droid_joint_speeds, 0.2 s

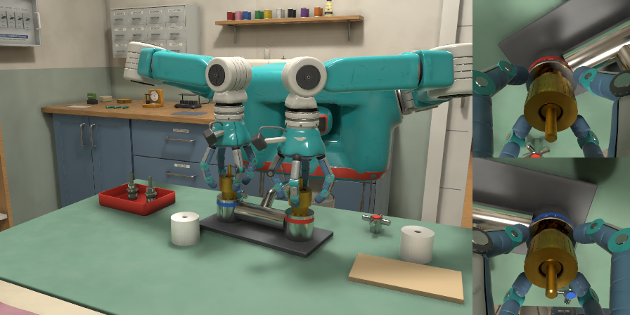R joints 101 40 -81 91 -77 86 28, 475 -87 93, 0 0 -100, -73 -68 0, 54, tips 0 -34 123, 34 0 123, 0 34 123, -34 0 123. L joints 100 34 -80 78 -79 88 -24, 515 68 93, 1 0 -100, 3 -100 0, 54, tips 0 34 123, 35 0 123, 0 -34 123, -34 0 123. Torso joints 341. Base. Camera 1262 230 338, -91 -35 -23, -36 93 0

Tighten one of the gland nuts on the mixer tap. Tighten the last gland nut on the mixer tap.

[-0.10, -0.04, 0.14, -0.04, -0.08, 0.12, -2.11, 0.57, 0.000, 0.000, 0.000, 0.000, 0.000, 0.000, 0.000, 0.000, 0.000, 0.000, 0.000, 0.000, 0.06, 0.00, -0.10, -0.03, 0.09, -0.05, 2.05, 0.57, 0.000, 0.000, 0.000, 0.000, 0.000, 0.000, 0.000, 0.000, 0.000, 0.000, 0.000, 0.000, -0.002, 0.000, 0.000, 0.00]
